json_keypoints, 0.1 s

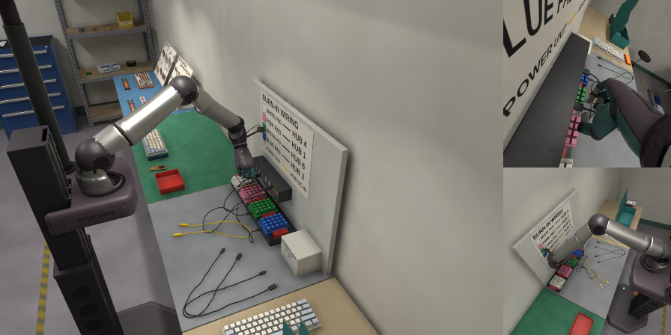R 626 109 968, 15 1 -99, -19 -98 -4, 11, tips 18 28 106, 17 65 108, 7 44 74, -10 41 65, -22 39 59. Base. Camera 150 -1076 1838, 31 78 -54, 92 -38 -2
{"arm": {"points": [607.8, 107.1, 1086.9, 629.0, 124.0, 968.9, 623.2, 93.4, 967.6], "thumb": [17.9, 28.3, 106.1], "index": [17.4, 65.3, 107.7], "middle": [6.6, 43.7, 74.0], "ring": [-10.1, 41.0, 65.0], "little": [-21.7, 39.5, 59.5]}, "base": [0.0, 0.0, 0.000]}

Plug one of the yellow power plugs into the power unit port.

{"arm": {"points": [584.3, 106.6, 1108.2, 605.2, 123.4, 990.3, 599.6, 93.1, 989.0], "thumb": [18.0, 28.3, 106.4], "index": [17.2, 65.3, 107.6], "middle": [6.6, 44.1, 73.5], "ring": [-10.1, 40.0, 66.0], "little": [-21.1, 39.7, 58.7]}}
